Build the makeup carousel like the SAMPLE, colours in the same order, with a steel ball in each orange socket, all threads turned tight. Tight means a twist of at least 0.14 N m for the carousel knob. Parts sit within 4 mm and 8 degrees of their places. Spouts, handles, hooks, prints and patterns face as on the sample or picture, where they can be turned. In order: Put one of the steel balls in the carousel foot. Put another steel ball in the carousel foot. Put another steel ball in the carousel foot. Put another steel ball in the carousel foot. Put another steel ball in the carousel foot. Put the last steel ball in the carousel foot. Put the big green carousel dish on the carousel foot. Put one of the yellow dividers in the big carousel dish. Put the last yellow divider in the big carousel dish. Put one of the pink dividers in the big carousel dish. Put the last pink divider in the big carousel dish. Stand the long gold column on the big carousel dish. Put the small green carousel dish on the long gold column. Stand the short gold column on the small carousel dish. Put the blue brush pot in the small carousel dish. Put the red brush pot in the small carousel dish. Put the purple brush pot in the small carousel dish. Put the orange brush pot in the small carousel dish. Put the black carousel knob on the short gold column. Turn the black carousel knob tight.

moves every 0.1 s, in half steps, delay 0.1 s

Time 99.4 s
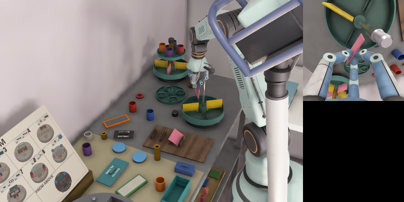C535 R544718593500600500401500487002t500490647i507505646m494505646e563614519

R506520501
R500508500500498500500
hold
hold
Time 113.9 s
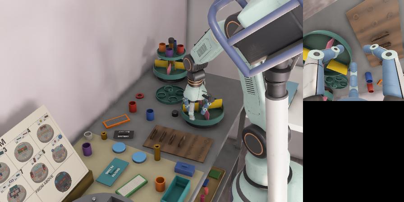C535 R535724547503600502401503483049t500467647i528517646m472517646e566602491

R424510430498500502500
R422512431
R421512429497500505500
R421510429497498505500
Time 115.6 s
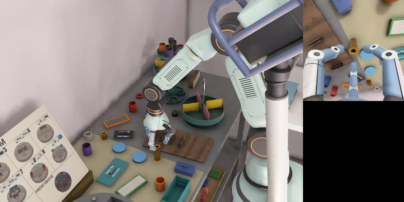C535 R497730510500600500402500482048t500468647i528516646m473516646e554606487

R500524500t500505500i496497500m503498500
R500518500t500505500i496497500m503498500
R500510500t500505500i496498500
Rt500505500i496498500m503498500
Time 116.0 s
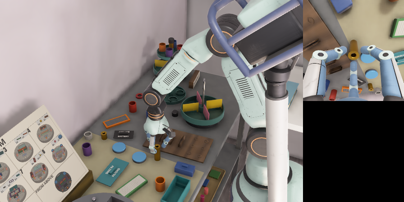C535 R497735510500600500402500482036t500475647i523513646m476514646e550607488

Rt500505500i496498500m503498500
Rt500505500i496498500
Rt500505500i496498500m503498501
Rt500505500i496498500m503498501
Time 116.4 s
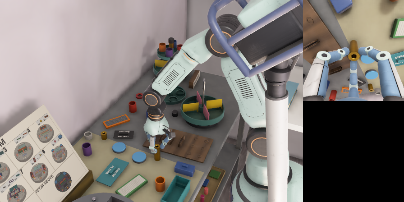C535 R497735510500600500402500482026t500481647i518511646m480512646e550607488

Rt500500499i501500500m504498500
Ri501500500m502498500
Rt500505498i495496498m504497498
Rt500508498i491495496m505497497
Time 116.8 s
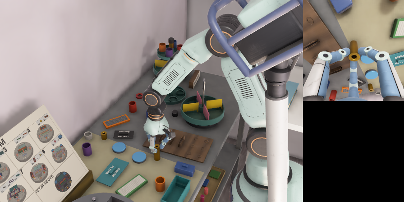C535 R497735510500600500402500482024t500482647i518510647m482511647e550607488

Rt500506499i494496498m504498498
R500498500t500506498i494496497m505497497
R502486502t500506497i493495497m507495497
R506472507t500507497i492494496
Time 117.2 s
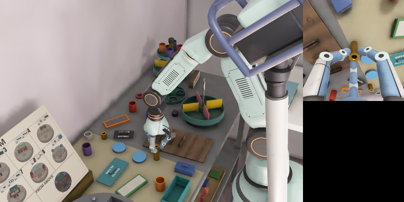C535 R497735510500600500402500482021t500484647i517510647m482511646e550607488

R522456526498500500500
R539444547m507495497
R552440560t500508496i490493495m508494496
R555440566t500509496i489492494m509494495
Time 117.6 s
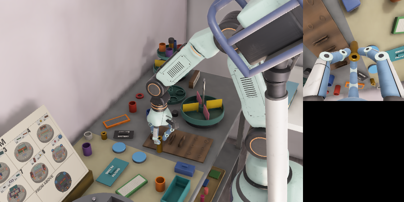C535 R501726516499600499402499482021t500484647i516510647m482510646e558604487

R555440566502500500500m510493495
R556440570
R558440569502500500500
R558440569
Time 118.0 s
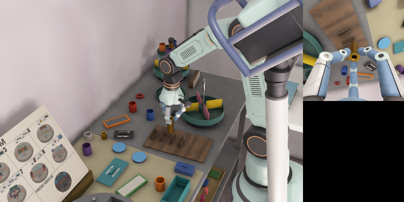C535 R513713530499600500402499482020t500485647i516509647m483510646e568601484

R556440570
R556442570502500500500
R558440569
R558440569
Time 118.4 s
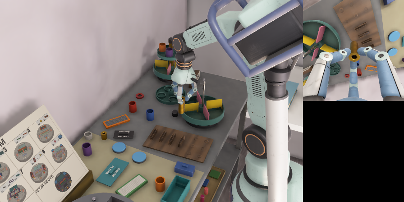C535 R525700546498600500402498482020t500485647i516509647m483510646e572600482

R556442570500500500500
R556442570
R558440569
R555446568502500500500
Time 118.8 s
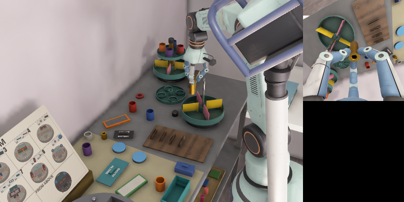C535 R538686561497600500402497482020t500485647i516509647m483510646e571600484

R550460561
R544476552
R528498535
R512512516
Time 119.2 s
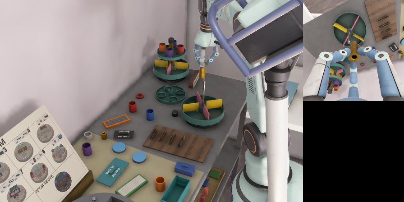C535 R549677575497600500402497482020t500485647i516509647m483510646e571601491

R503510505
hold
hold
R500500498
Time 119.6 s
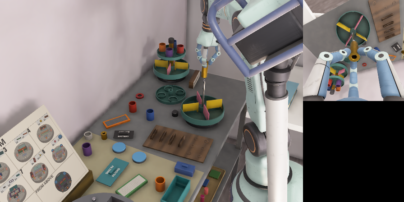C535 R550679577497600501402497482020t500485647i516509647m483510646e571602493

hold
R500502500
R500504500500500498500
R500508500499500496500i490491494m509493496
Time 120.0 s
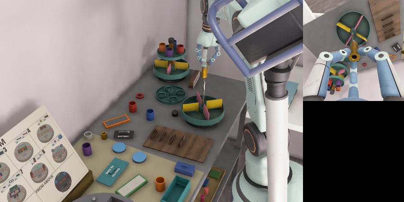C535 R550679577497600501402498482020t500485647i516509647m483510646e571602493

R500510500499500494500
R500510500
R498510500500500498500
R500510500t500507497i493494496m505495497
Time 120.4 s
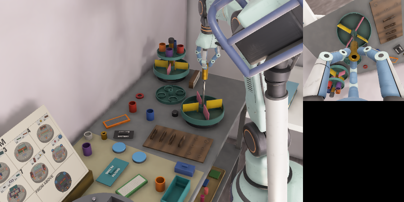C535 R550681577500600500402500482020t500484647i517509646m483510646e570602494

R500510500
R500508500
R500508500
R500510500
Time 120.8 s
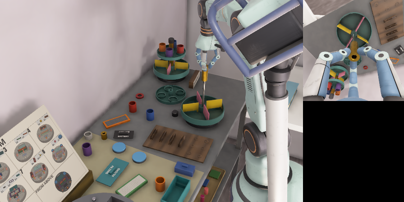C535 R550683577501600500402501482021t500484647i517509646m482510646e570602495

R500510500
R500508500
R500506500
hold
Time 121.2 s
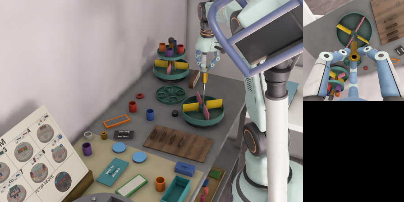C535 R550685577501600500402501482021t500484647i517509646m482510646e570602495

hold
hold
R500506500
R500514500
R500526500
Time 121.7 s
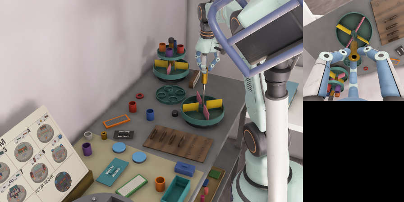C535 R550687577501600500402501482021t500484647i517509646m482510646e570602495

R500538500
R500554500
R500566500
R500572500
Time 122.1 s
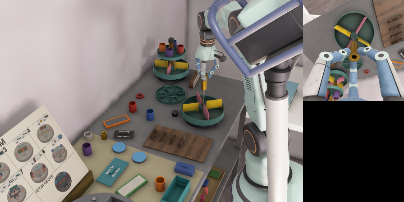C535 R550697577501600500402501482021t500484647i517509646m482510646e569603498

R500572498t500509496i491493496m507494497
R500564500i490493495m508493496
R500554500t500510495i489492494
R500544500
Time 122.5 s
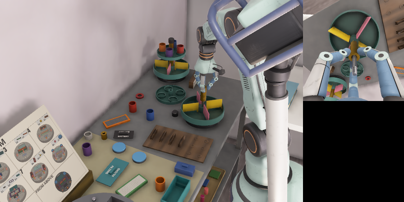C535 R550712577501600500402501482020t500484647i516509646m482510646e567605503

R500534500t500507497i493494497m505495498
R500524500
R500514500i493494496
hold
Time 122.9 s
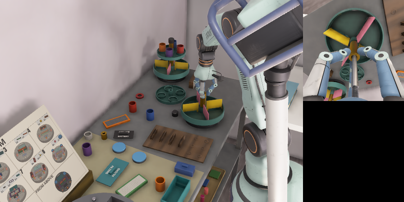C535 R550719577501600500402501482021t500484647i517509647m482510647e566607507

hold
hold
hold
Rt500504498i496497498m503498498
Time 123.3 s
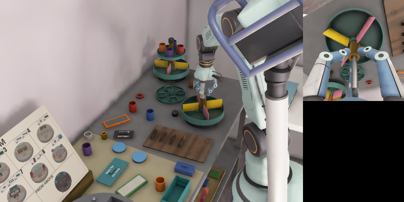C535 R550719577501600500402501482021t500484647i516509646m482509647e566607507

R500498500t500501500i499500500m501500500
R500496500t500498500i502501500m498501500
R500494500t500496500i504502500m496502500
R500482500t500489500i508504500m492504500
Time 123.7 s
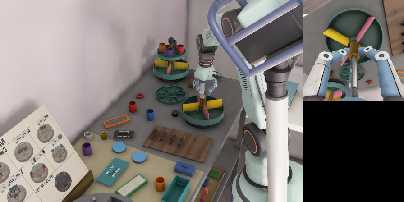C535 R550718577501600500402501482024t500482647i518510647m481511647e566607507

R498470502t500486500i511506500m491506500
R486468519500502500500i507504500m494504500
R470474541500504500500m498502500
R452498563500504500500t500499500i501501500
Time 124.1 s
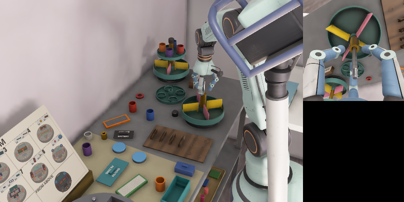C535 R548712580501600500401501483046t500469647i527515647m472515647e566607506

R441520578500506500500
R440534582500506500500
R440540582500506502500
R440544582502508502500
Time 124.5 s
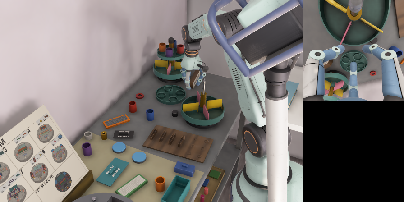C535 R535717596501600499401501487047t500468647i527516647m473516647e560615520

R440546580502506502500
R440548580502506502500
R443550578502506502500
R453550565502506502500
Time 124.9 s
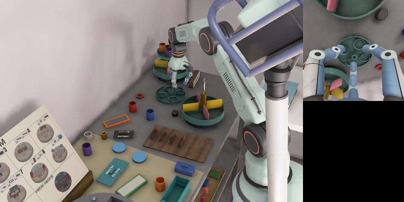C535 R521727614501600500400501492047t500468647i527516647m473516647e553632537

R464550551502506502500
R478542529
R490530512
R497516505500500502500
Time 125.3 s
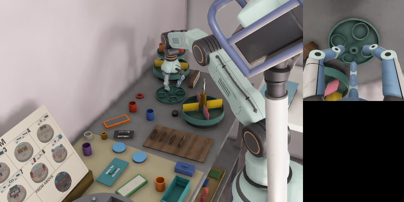C535 R514736623501600500400501495047t500468647i527516647m473516647e549649546

hold
hold
hold
R500510500t500506500i495498500m505497500
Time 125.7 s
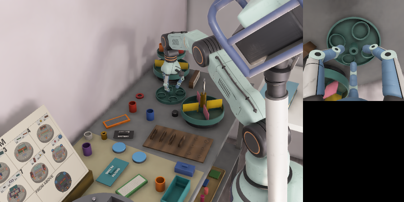C535 R514738623500600500400500495047t500468647i527516647m473516647e548650547

R500520500500502500500
R500526500t500506500i495497500m505497500
R500526498t500506500i495497500m505497500
R500518500t500506500i496497500m505497500
